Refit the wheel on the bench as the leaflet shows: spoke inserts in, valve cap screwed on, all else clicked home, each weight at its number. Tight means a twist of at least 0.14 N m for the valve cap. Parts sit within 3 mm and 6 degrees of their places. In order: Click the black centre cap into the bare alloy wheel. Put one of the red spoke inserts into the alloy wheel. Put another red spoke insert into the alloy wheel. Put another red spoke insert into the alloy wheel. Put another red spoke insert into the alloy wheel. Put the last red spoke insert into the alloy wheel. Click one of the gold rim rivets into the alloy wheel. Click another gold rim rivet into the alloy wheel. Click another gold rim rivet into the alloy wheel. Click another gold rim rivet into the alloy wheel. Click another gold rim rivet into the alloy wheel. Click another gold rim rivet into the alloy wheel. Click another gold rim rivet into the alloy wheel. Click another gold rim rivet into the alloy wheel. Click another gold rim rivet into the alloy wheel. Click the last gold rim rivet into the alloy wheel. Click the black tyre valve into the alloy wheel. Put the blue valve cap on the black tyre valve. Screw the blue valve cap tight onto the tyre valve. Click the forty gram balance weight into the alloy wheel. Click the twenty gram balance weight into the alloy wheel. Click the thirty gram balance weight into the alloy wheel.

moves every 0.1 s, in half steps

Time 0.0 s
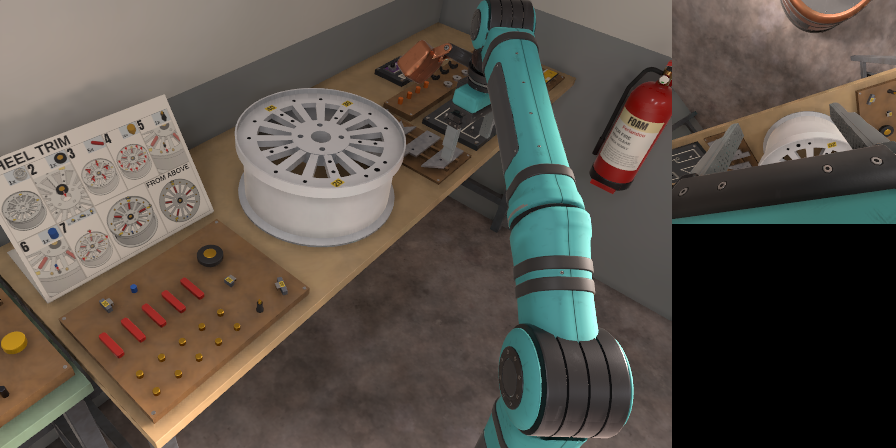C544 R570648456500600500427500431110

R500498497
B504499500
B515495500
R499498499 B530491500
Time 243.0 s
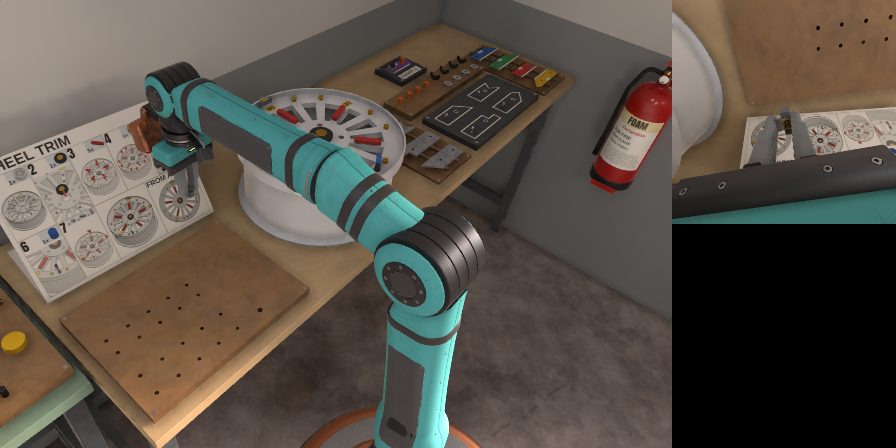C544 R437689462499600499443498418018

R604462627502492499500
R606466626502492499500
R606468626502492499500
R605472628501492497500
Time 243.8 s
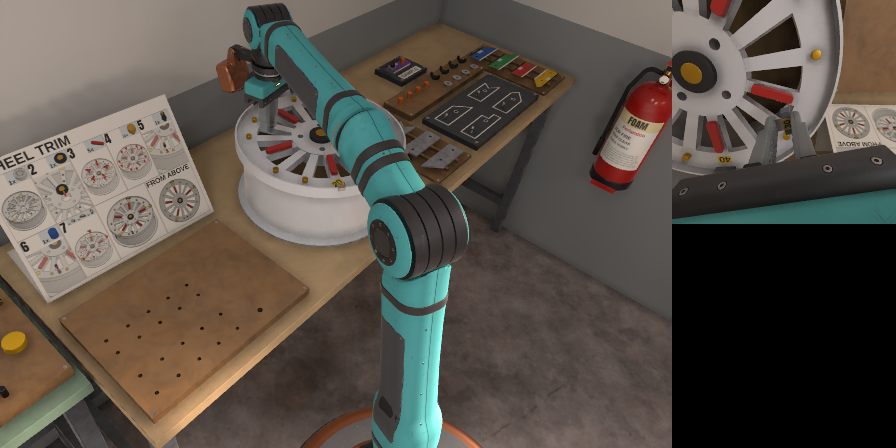C544 R474678508499600498452498413018

R607486628502492499500
R606490630501492497500
R606494630501492497500
R606500630501492497500
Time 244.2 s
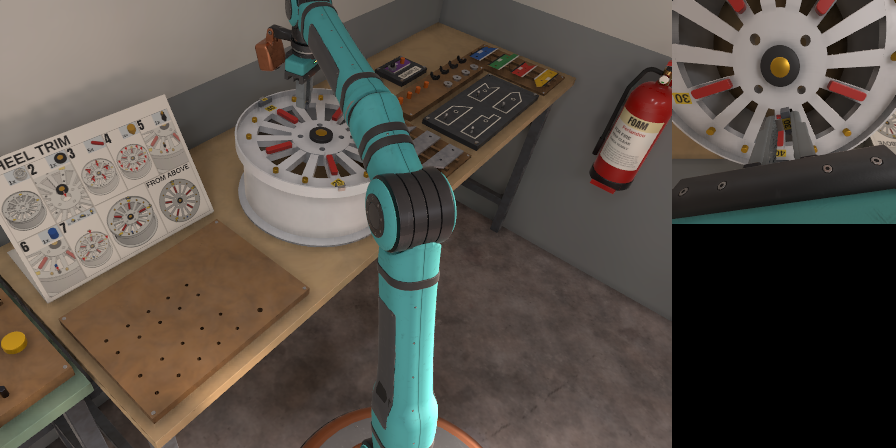C544 R493676531499600498456498410018

R607504628502492499500
R604512626502492499500
R598520618502492499500
R585530603501494497500
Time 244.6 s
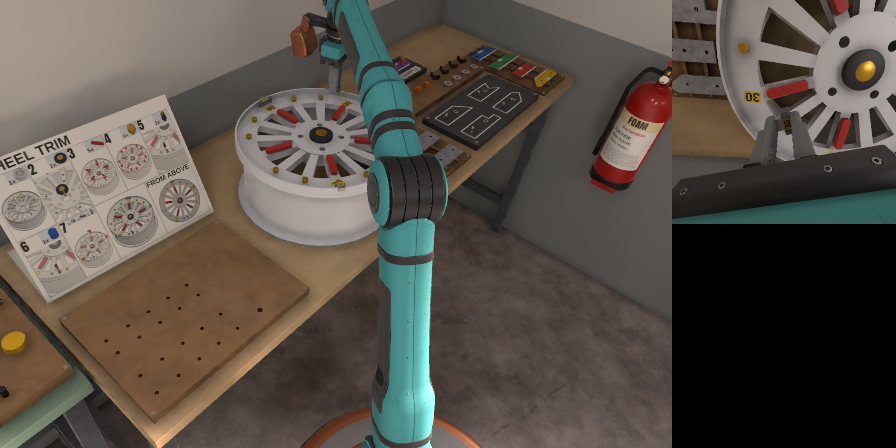C544 R512678554499600499461498408018

R570538583501494497500
R546540554
R527538530
R511524511
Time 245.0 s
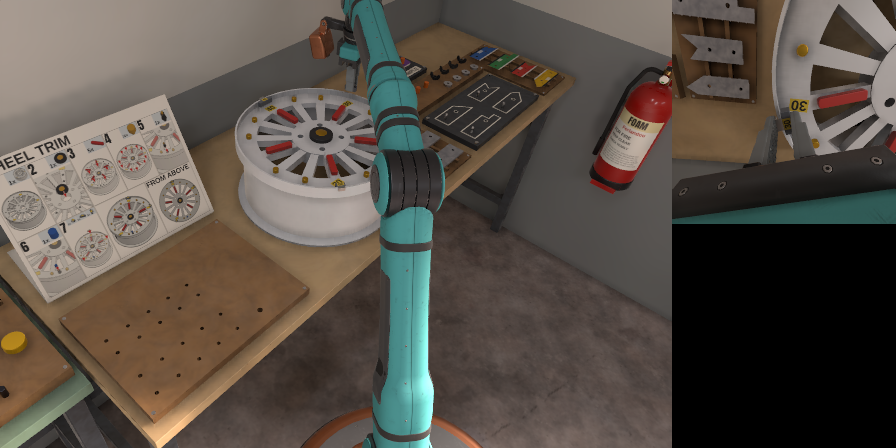C544 R521685566500600499463499407018

hold
hold
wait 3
R499496496
R498496494
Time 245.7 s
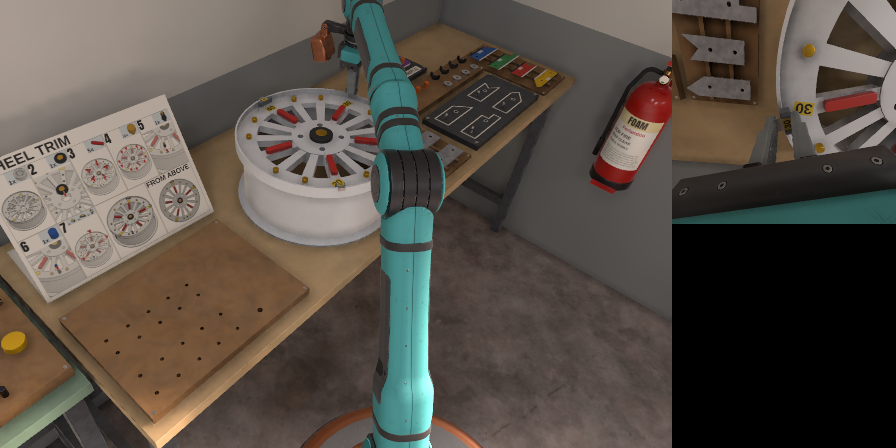C544 R522687567500600499463499407018

hold
hold
hold
R499506496
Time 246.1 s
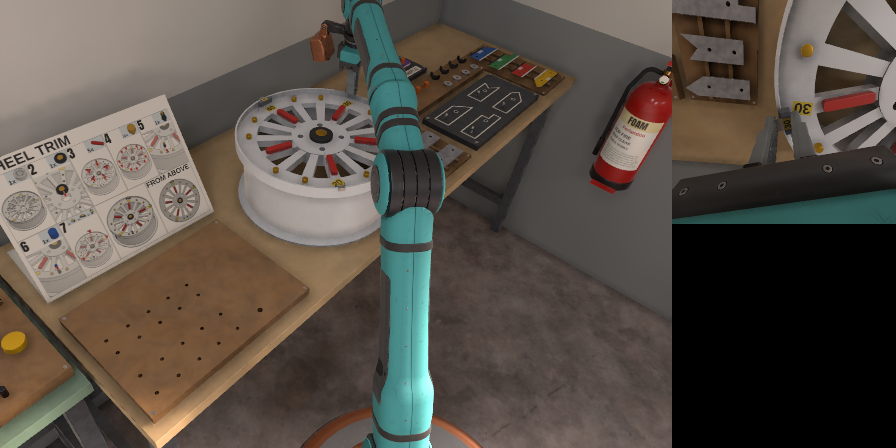C544 R522687566500600499463499407018

R498512494
R499512496
R502506499
R503508501
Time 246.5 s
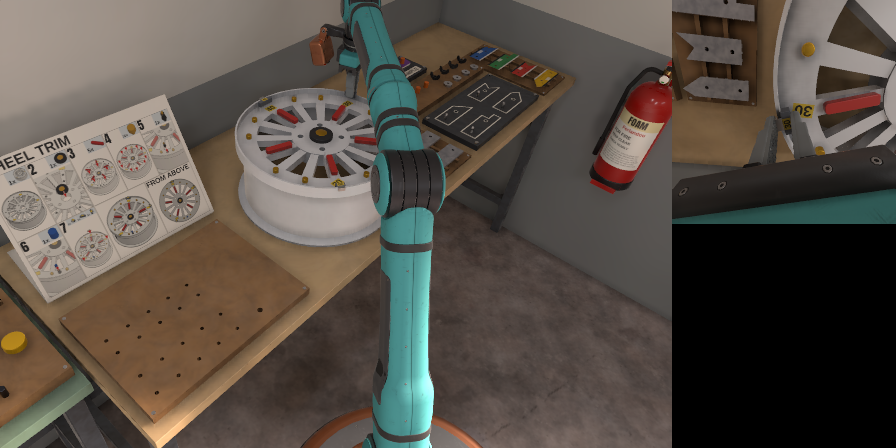C544 R522690567500600499463499407018

R502516499
R501522497
R501522497
R499518498
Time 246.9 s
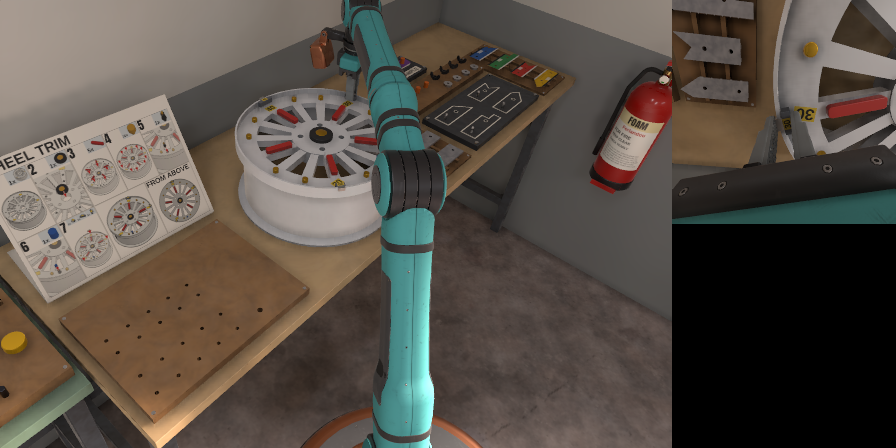C544 R522692567500600499463500407018

hold
R499512498
R499502498
R499496498
R499490498
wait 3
R499492498500500500514
R499494498
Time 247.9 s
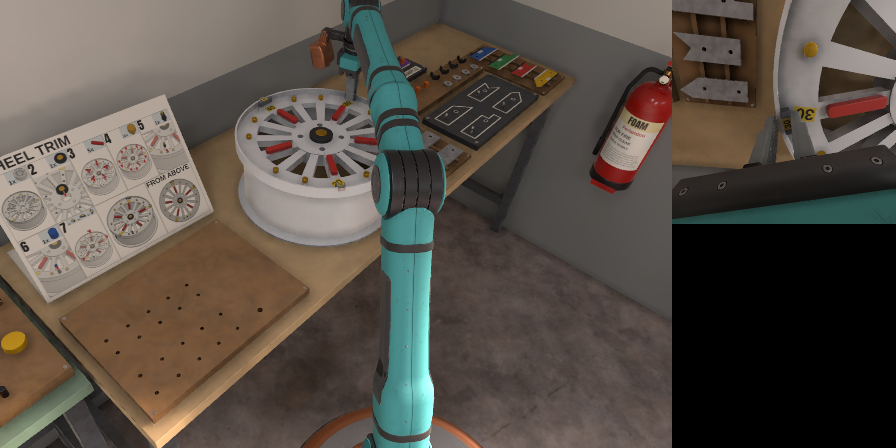C544 R522692567500600499463499407026

hold
R501494497
R501484497
R501470497
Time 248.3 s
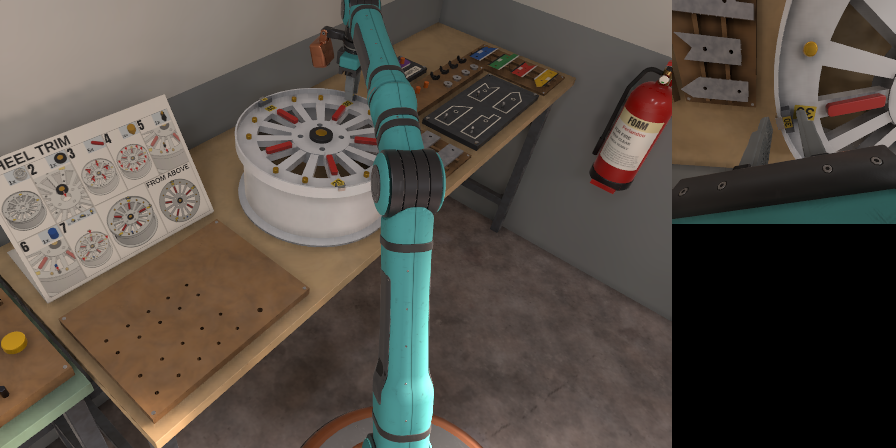C544 R522691567500600499463499407032

R500444494
R497420486500500500540
R491390467502500499540
R486376443502500499540
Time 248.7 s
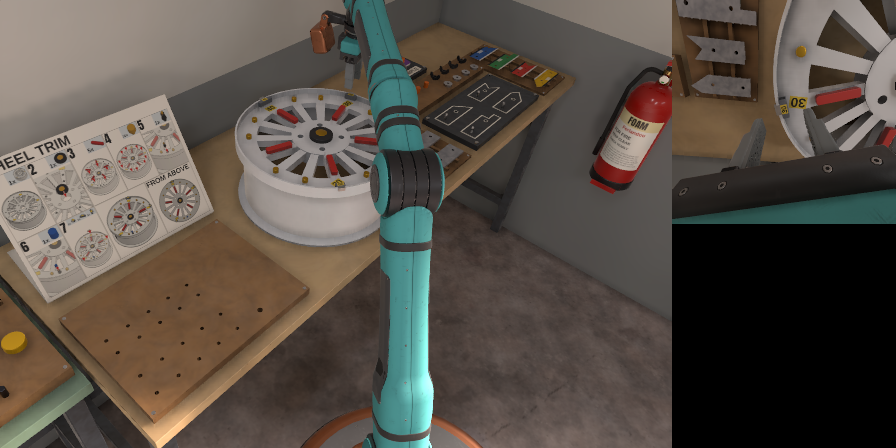C544 R521678565500600499463499407060

R479376414500500500540
R474392396500500500532
R471418395
R475440405
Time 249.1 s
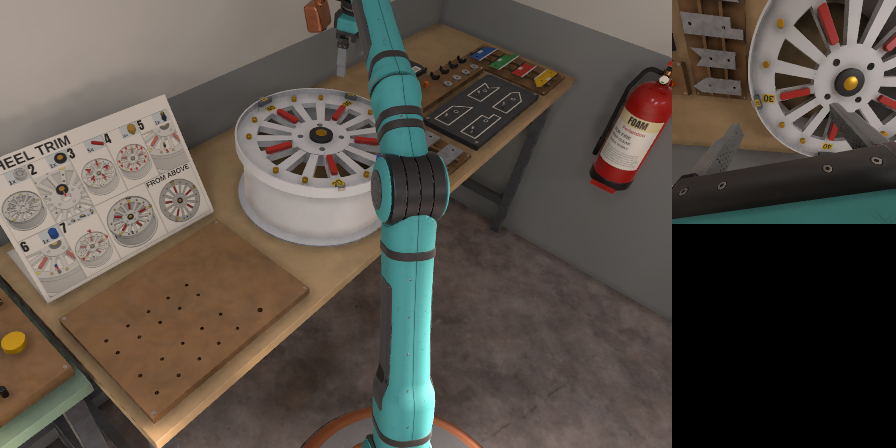C544 R517659549500600500463500407110

R481462424
R486476443
R491486467
R496492484
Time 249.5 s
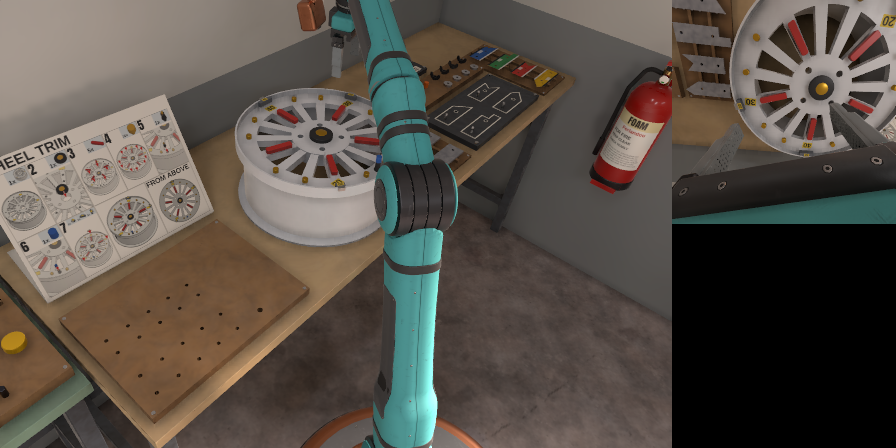C544 R514654538500600500463500407110

hold
hold
hold
hold
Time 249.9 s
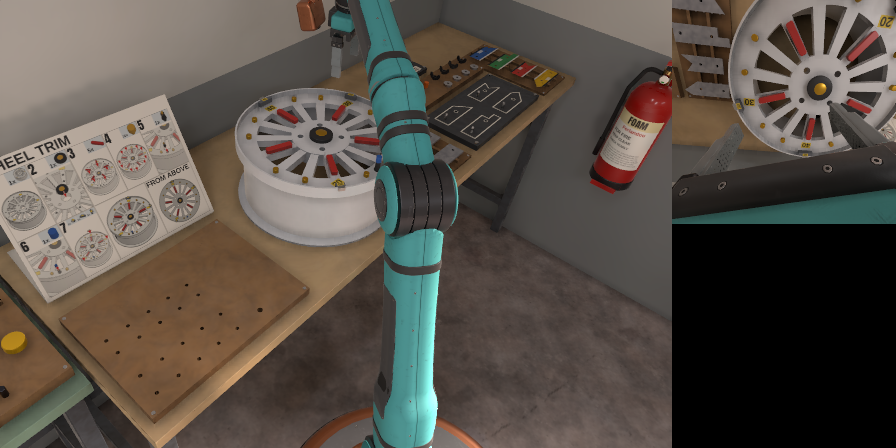C544 R514654538500600499463499407110

hold
hold
hold
hold
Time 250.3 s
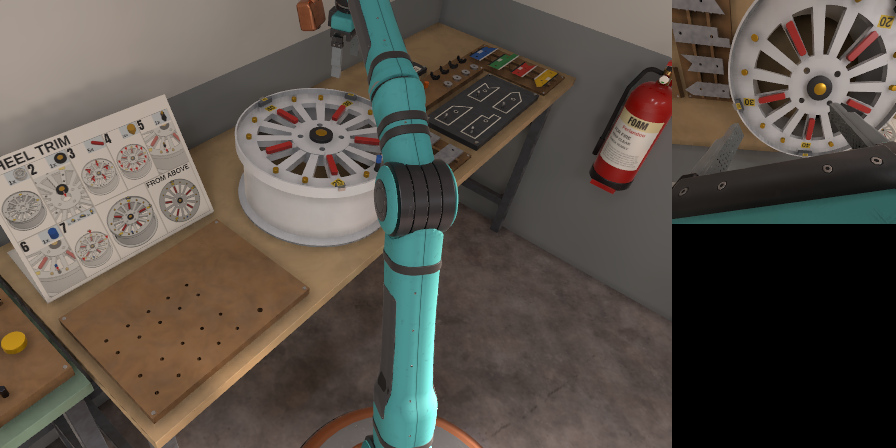C544 R514654538500600499463499407110

done
